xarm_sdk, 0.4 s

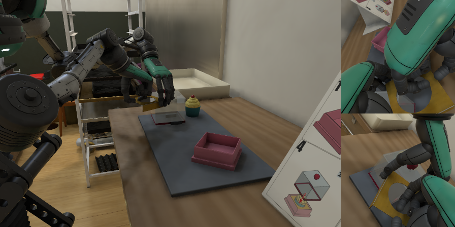R 387 138 99, 2 2 -100, 80 60 3, 3, tips 17 32 106, 19 57 108, 7 44 68, -10 41 60, -21 40 55. L 434 177 100, -11 -10 -99, -60 80 -1, 81, tips 16 0 125, 21 -97 126, 4 -96 126, -12 -92 122, -27 -94 107. Base. Camera 444 -629 341, 6 94 -34, 100 -6 -1
right.set_servo_cartesian([386.7, 138.1, 99.1, 178.6, 0.0, 126.9])
right.set_gripper_position(28)
right.move_thumb(17.5, 32.0, 106.4)
right.move_index(18.7, 56.7, 108.0)
right.move_middle(6.6, 43.6, 68.0)
right.move_ring(-10.3, 41.3, 60.4)
right.move_little(-21.3, 40.2, 55.0)
left.set_servo_cartesian([434.1, 177.5, 99.5, -179.4, -8.4, -143.5])
left.set_gripper_position(721)
left.move_thumb(15.5, 0.3, 124.7)
left.move_index(20.9, -96.6, 125.6)
left.move_middle(3.6, -95.5, 125.7)
left.move_ring(-12.3, -92.1, 121.5)
left.move_little(-27.4, -94.1, 107.4)
base.move(0.0, 0.0, 0.0)

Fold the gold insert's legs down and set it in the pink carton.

right.set_servo_cartesian([386.6, 138.3, 99.3, 178.6, 0.0, 126.9])
right.set_gripper_position(65)
right.move_thumb(17.4, 29.0, 106.3)
right.move_index(18.6, 60.0, 108.2)
right.move_middle(6.5, 43.6, 68.0)
right.move_ring(-10.5, 41.6, 60.2)
right.move_little(-20.8, 40.2, 54.9)
left.set_servo_cartesian([434.3, 177.5, 99.1, -179.5, -8.5, -143.4])
left.set_gripper_position(613)
left.move_thumb(15.4, 0.4, 124.3)
left.move_index(21.0, -95.6, 125.3)
left.move_middle(4.4, -96.1, 125.4)
left.move_ring(-12.4, -92.5, 121.5)
left.move_little(-27.6, -93.5, 107.9)
base.move(-0.1, -0.1, 0.0)
